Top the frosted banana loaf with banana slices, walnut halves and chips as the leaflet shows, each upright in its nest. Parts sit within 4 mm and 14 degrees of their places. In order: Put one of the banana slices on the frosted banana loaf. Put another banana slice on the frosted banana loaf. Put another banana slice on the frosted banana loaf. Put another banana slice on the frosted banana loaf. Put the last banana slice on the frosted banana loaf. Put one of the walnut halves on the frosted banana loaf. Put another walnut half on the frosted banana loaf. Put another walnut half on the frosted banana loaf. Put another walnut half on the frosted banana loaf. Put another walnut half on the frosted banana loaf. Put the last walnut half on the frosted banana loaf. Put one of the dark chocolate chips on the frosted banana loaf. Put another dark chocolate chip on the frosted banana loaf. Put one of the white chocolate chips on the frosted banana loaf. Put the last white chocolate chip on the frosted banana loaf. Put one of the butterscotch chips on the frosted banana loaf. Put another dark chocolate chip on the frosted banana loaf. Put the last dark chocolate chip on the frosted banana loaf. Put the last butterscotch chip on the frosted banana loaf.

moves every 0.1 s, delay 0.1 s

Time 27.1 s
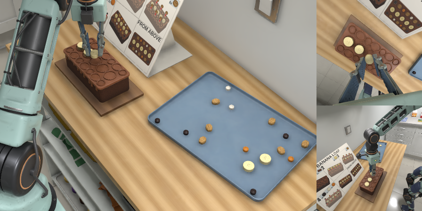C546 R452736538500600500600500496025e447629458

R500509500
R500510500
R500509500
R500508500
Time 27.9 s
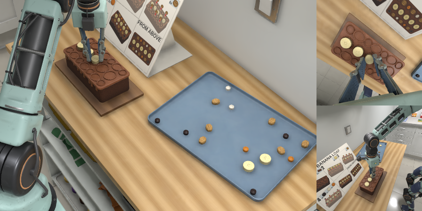C546 R452742538500600500600500496025e447631460

hold
hold
hold
hold
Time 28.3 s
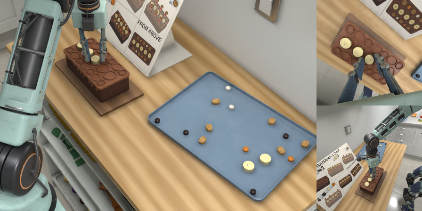C546 R452742538500600500600500496034e447632460

hold
R500496500
R500491499
R502482498
R506478495500500500507
R517482487500501500500
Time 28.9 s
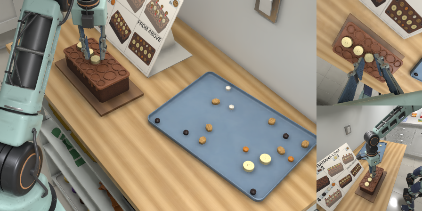C546 R452738538500600500600500496034e447630458

R529489477500503500500
R539495470500503500500
R541497467499503500500
R541498467499504500500
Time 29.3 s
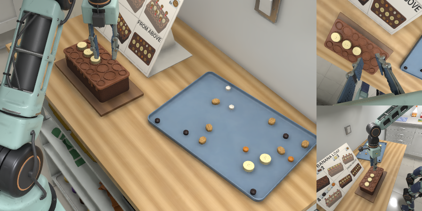C546 R464733529500600501600500493041e451623450

R541499467499504500500
R542500467500504500500
R543502466500504500500
R543504466499504500500
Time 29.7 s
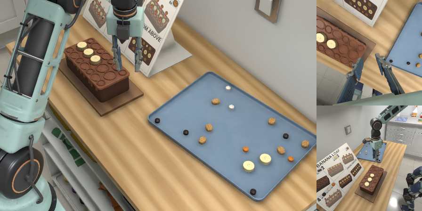C546 R481732514500600501599500487041e457619441

R541506467499504500500
R542507467500504499500
R542507467500504499500
R542507467499505500500
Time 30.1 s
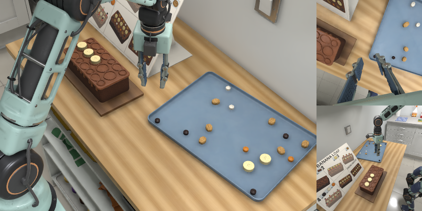C546 R500735499500600501598500481041e463617434

R541508467499505500500
R542509467500504500500
R541509467500504500500
R541509467500504499500
